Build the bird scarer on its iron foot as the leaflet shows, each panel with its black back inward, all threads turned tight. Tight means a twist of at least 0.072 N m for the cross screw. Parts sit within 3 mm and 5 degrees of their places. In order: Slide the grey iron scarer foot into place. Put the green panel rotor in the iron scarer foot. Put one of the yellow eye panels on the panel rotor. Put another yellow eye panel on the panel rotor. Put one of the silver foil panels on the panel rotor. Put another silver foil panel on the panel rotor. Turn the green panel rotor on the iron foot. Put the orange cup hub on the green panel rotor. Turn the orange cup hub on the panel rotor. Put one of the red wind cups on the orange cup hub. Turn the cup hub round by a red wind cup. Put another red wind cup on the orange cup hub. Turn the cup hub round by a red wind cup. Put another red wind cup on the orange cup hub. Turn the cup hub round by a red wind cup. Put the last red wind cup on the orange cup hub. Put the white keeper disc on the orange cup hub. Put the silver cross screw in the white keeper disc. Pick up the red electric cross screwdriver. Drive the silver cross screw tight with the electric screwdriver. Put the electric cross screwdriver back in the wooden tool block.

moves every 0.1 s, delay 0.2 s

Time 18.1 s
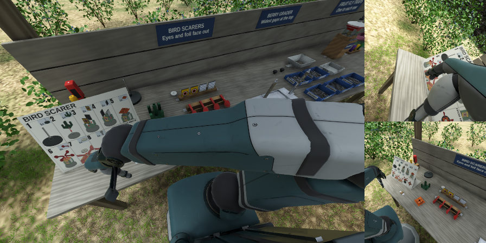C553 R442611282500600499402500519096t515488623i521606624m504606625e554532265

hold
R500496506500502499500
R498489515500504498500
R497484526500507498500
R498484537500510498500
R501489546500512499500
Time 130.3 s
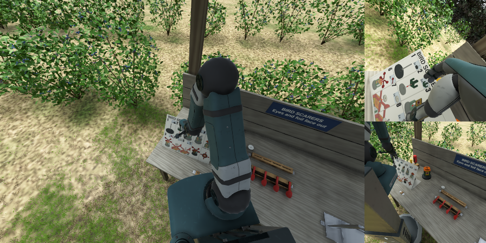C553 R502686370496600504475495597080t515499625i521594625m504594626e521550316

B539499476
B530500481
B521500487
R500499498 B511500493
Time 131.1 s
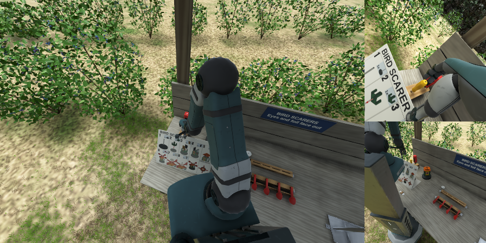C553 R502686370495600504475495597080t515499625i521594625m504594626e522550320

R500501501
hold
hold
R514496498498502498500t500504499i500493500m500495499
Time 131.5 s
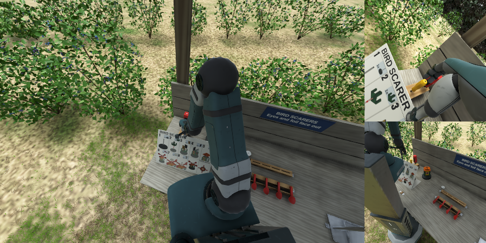C553 R502686370495600504475495597080t515499625i521594625m504594626e521550320

R529493498496505497500t500510499i500487500m500489499
R543492496494508496500t500510500i500487500m500488500
R553493494492510496500t500512500i500488500m500488500
R559496494491512496500t500511500i500488500m500488500
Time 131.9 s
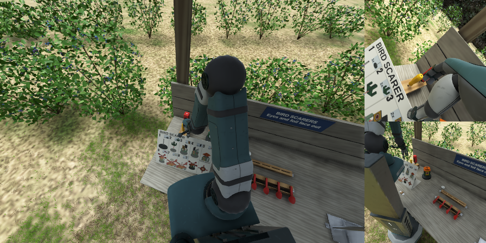C553 R507684369498600501478498598069t515504624i521587625m504589625e525548318

R562499493491514497500t500510500i500488500m500488500
R564503491492516498500t500510500i500495500m500490500
R565505490493518499500t500509500i500496500m500495500
R565509488494519500500t500502500i500496500m500499500
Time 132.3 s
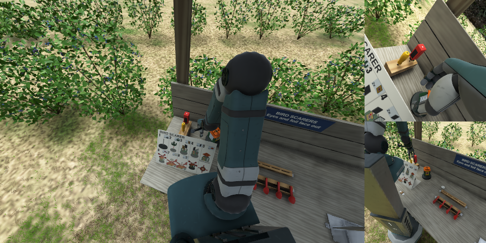C553 R533683366501599488498512599037t515519624i521570625m504572625e536544315

R565512487495520501500t501514496i500487497m500494498
R564516485496522502500t500505499i500497499m500498500
R563519483498523502500t501516496i500492498m500495499
R562522480500524502500t499495502i500506502m500502501
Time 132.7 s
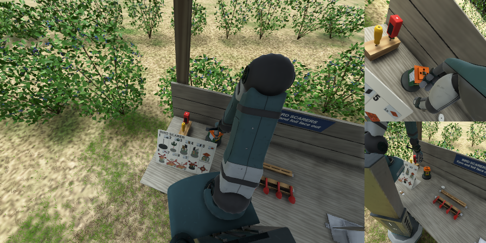C553 R558687361495598480525520595019t516530623i521561624m504566624e548545315

R560524478501526502500
R557528476503527502500
R555530474504527502500
R552533472506527501500
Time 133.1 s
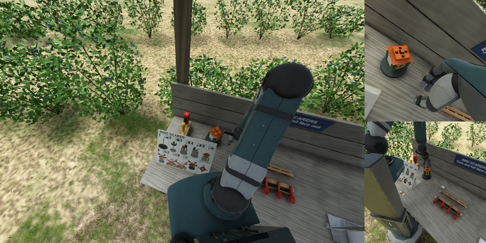C553 R581696353483597484556523580023t515529624i521566625m504567625e564552318

R549535469507528500500
R546537467509528500500
R543537466510529499500
R541539464511529498500
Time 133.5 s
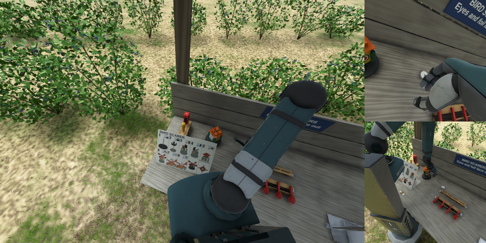C553 R599708344478598498580519557025t515527625i521567626m504567625e583564318

R538540462512529497500
R535541461513528496500
R532541460514528495500
R528539461514526494500
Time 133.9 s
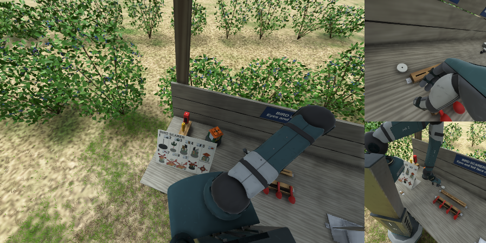C553 R616724331483596522597512522025t515527625i521567626m504567625e602583313

R523536464513523494500
R517528471511518495500
R512520479508513496500
R506511488504507497500
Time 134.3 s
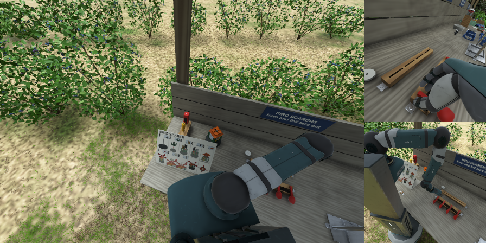C553 R628740317502590543599505487025t515527625i521567626m504567625e615607302

R502504494
hold
hold
R500510500
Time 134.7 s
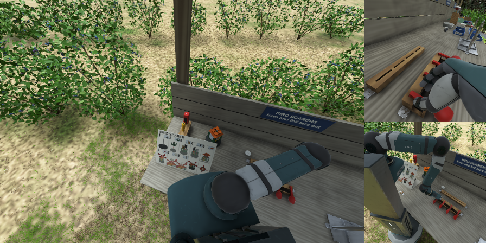C553 R631745312511587549597502475025t515527625i521567626m504567625e618615297

R499518500
R499518500
R500512500
R500506500
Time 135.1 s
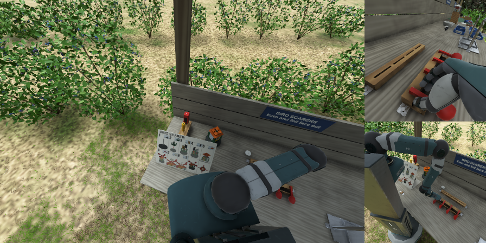C553 R631750311511587549597502475025t515527625i521567626m504567625e617619297

hold
hold
Rt500506500i500494500m500495500
hold
Rt500506500i500494500m500495500
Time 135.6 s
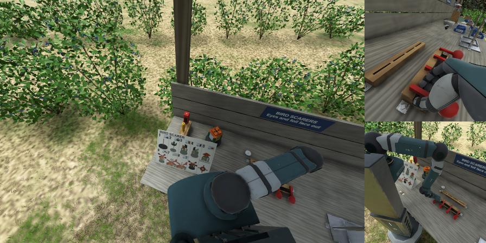C553 R631753311511587549597502475025t515527625i521567626m504567625e617623297

Rt500505500i500494500m500495500
Rt500505500i500494500m500495500
Rt500505500i500497500m500495500
Rt500500499i500499499m500495500
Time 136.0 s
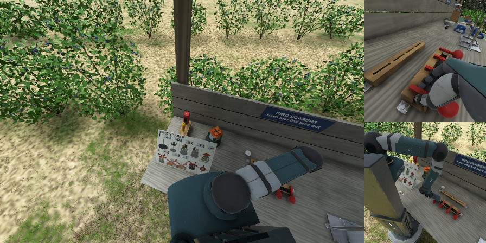C553 R631753311511587549597502475011t515534625i521559626m504560625e617623297

Rt501505498i500494498m500499499
Rt501510497i500491497m500498498
Rt501516495i499489496m500498498
Ri499489496m500497498
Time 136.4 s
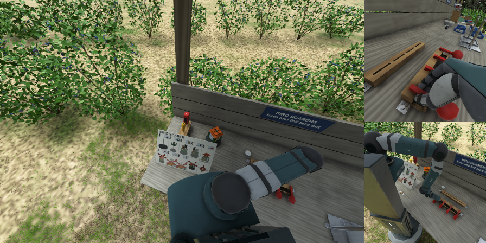C553 R631753311511587549597502475009t515534625i521558626m504557625e617622297

Rm500496498
hold
hold
R499494500
R499487500
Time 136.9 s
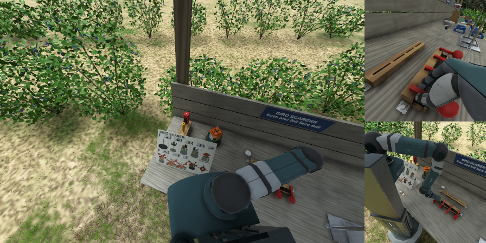C553 R631753311511587549597502475007t515535624i521558626m504558625e617623297

R498484502
R495484505500498500500
R488482513500495500500
R481479521500492501500
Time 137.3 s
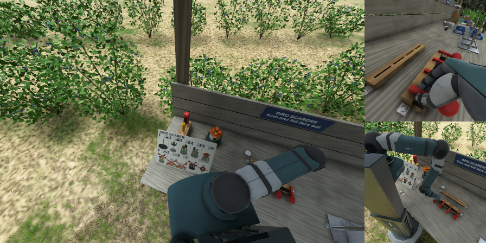C553 R631749311511587549597502475007t515535624i521557626m504558625e617618297

R474474529499489501500
R470471535500487501500
R468470538500486500500
R467470540501486500500
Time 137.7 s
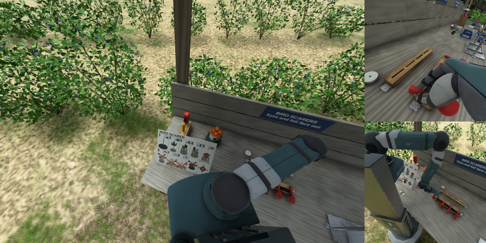C553 R623739319505587549599502486007t514535624i521557626m504558625e614609305

R467472542501486500500
R467473543501485501500
R467475545501485500500
R467478546502485500500
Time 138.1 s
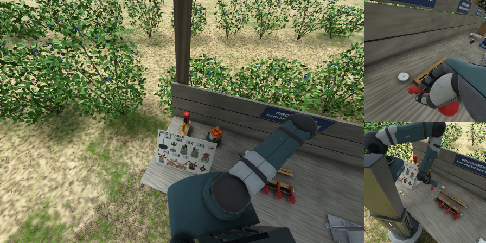C553 R610727335495587549600502506007t514535624i521557626m504558625e603597319

R467482547502486500500
R467485548501486501500
R466489549500486501500
R466494549500486501500
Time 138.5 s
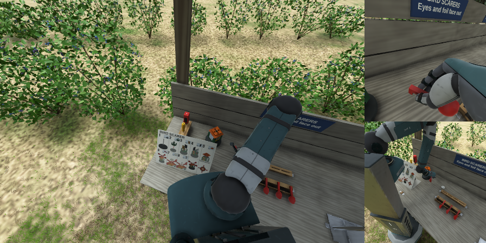C553 R597717354484586548596502527007t514535624i521557626m504558625e588586330

R467499547500487500500
R470502543499488500500
R476504534498490500500
R482505524498493500500
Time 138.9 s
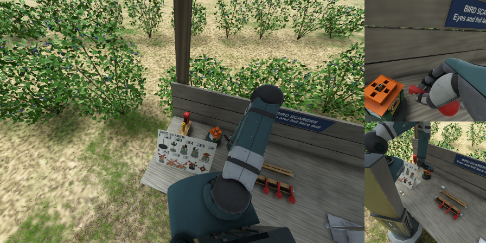C553 R583714374474586544589503546007t514535624i521557626m504558625e574582338

R490504512
R496501504500499500500
hold
hold
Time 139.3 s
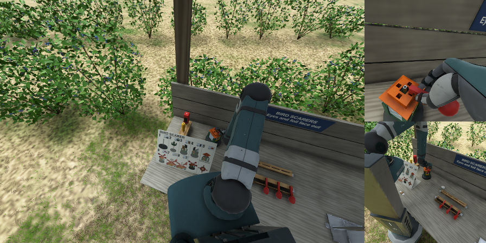C553 R575716385470587539583504555007t514535624i521557626m504558625e567583341

R501502499501503502500
R502505499502505504500
R502504499501505504500
R501503499501503502500
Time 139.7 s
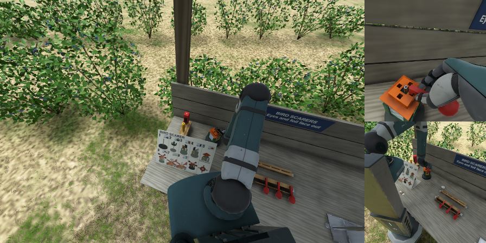C553 R575717385469586540584505553007t514535624i521557626m504558625e567583342

hold
hold
hold
R501502500
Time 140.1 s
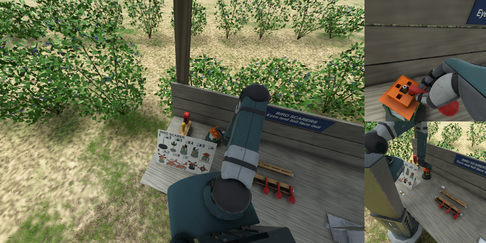C553 R575718385468585543586507550007t514535624i521557626m504558625e567585342

R501504500499501501500
R500505500
R500504500500500500500
hold
R500501500
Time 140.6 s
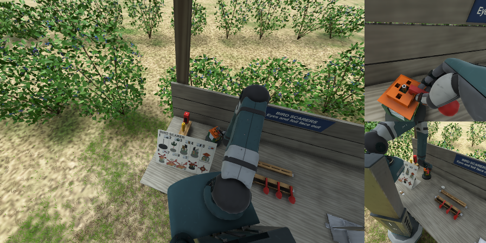C553 R575719385468585542586508550007t514535624i521557626m504558625e568586342

hold
hold
R501502501499499499500
R501504501499497497500
